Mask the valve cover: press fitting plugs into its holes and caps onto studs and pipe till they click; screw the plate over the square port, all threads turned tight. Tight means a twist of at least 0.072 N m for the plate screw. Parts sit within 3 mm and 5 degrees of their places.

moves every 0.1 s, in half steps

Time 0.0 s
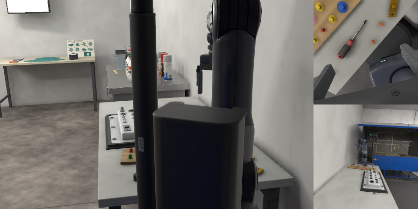C515 R549563507501600501590500456110e542501422

R501500498
B499501500
B496505499
B491510497
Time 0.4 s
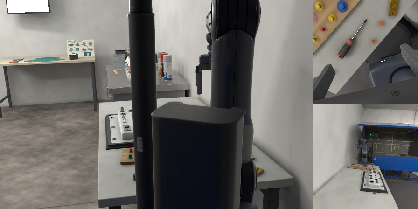C515 R548563506500600501590500456110e541501422

R498498499 B486515495
B482519494
B477523492
B473528491
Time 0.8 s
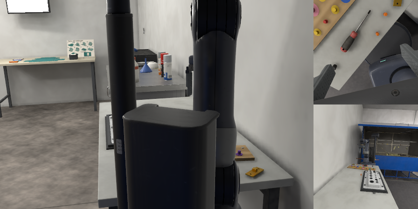C515 R539563502500600501589500454110e531501419

B470533490
B467536489
B464539487
B460543486
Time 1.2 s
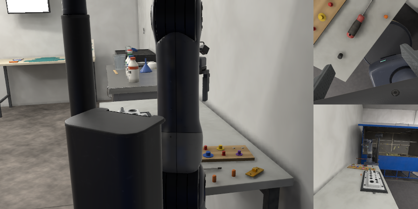C515 R521563496501600501587500451110e511501413

B458545486
B455548485
B453551484
B451553484
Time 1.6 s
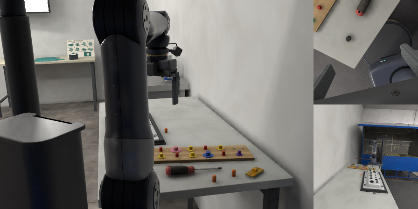C515 R497563488500600501585500447110e485501406

B450553483
B451553483
B451554483
B450554483
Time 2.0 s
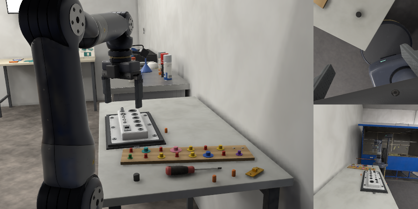C515 R474563482501600501582500443110e454501400

B451553483
B451553484
B453550485
B455548485
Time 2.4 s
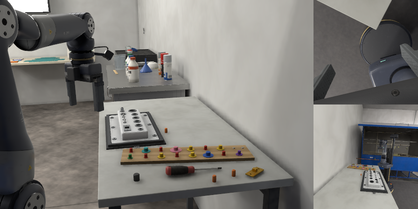C515 R445563476501600501579500439110e424501396

B457547485
B460544486
B462541487
B465537488
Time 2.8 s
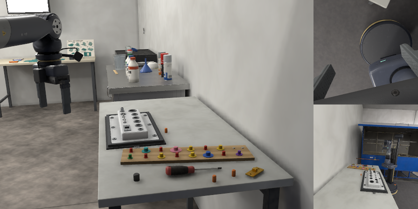C515 R423563473501600501576500435110e399501393

B469534489
B472530491
B477525492
B480520493
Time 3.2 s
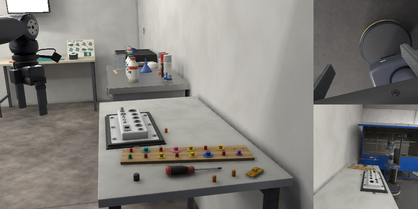C515 R409563471501600501574500433110e381501392

B485515495
B489511497
B494507498
B499503498
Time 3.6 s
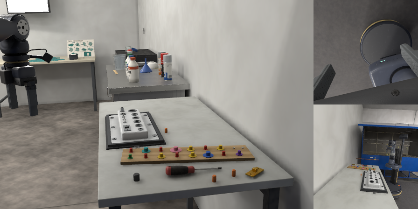C515 R404563471501600501574500433110e374501392

B503504497
B508509493
B513515489
B517520485
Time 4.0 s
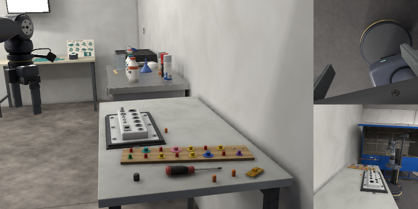C515 R406563475501600501572500431110e374501396

B521525480
B526530476
B530535473
B534539470
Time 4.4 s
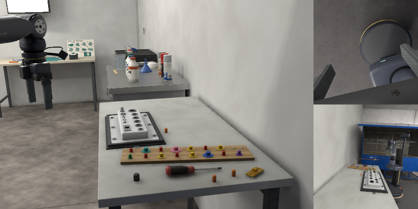C515 R411563490501600501567500426110e373501412

B537542467
B540546464
B542548462
B544551460
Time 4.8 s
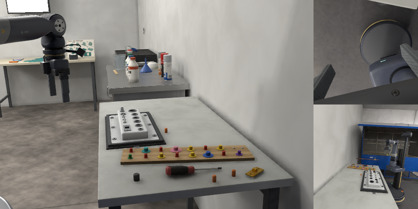C515 R420563510501600500558500419110e374501436

B546552458
B547553457
B548554457
B549555456
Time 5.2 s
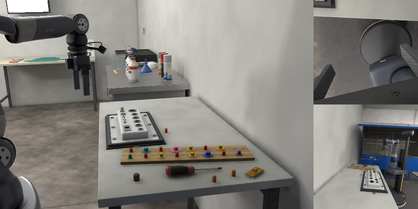C515 R432563530501600500549500413110e378501465

B548554457
B547553458
B546552459
B544550460
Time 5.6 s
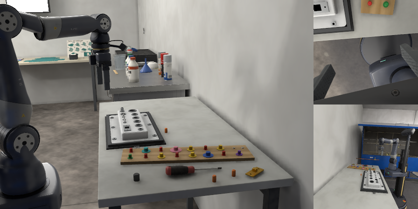C515 R448563551501600500537500407110e387501493

B543549461
B539545465
B537543466
B534539469
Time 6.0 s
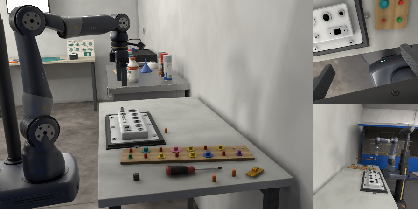C515 R464563567501600500527500404110e397501516

B530535473
B526530477
B521524481
B517520484
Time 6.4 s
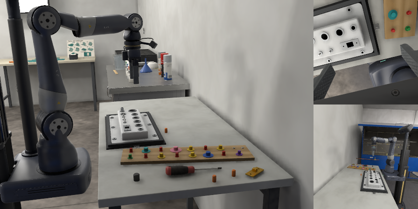C515 R477563577501600500519500402110e405501531

B512515488
B508510493
B503504497
hold
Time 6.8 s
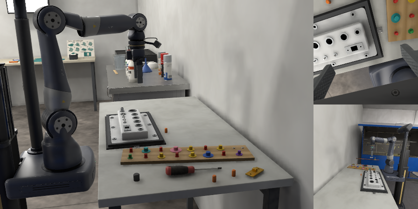C515 R480563580501600500517500401110e408501536

hold
hold
hold
R499510493500500500460
R496522485500500500460
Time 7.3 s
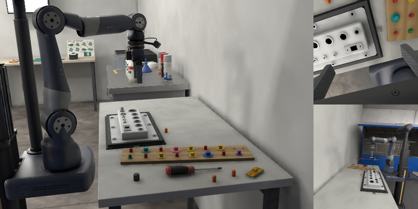C515 R480564579501600500517500402107e407501536

R492542474500500500460
R490562464500500500460
R488578456500502500460
R488586452500502500460
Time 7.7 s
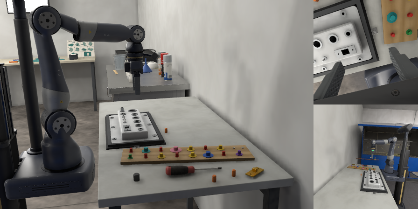C515 R478577572501600500517500401071e404501534

R488588450500500500460
R488588450500500500462
R487588449
R487590449
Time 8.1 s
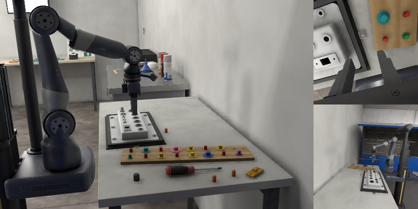C515 R475596562501600500516500401035e404501535

R487590449500502500500
R488586452
R489582457
R491572467
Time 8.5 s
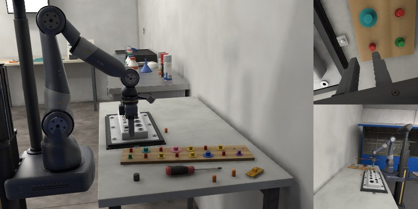C515 R473615552500600500516500401024e412501537

R494552480
R496532489
R498514495
R501504498
